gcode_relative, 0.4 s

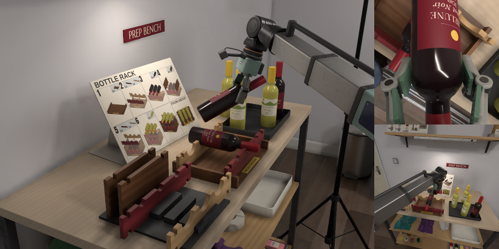R 705 -398 212, 24 18 -95, 63 -78 1, 59. Camera 244 817 642, 43 -82 -38, -88 -47 0

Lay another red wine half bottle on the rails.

G91 G1 X1.9 Y51.3 Z-21.6 A5.6 B-7.3 C-14.2 S49.1
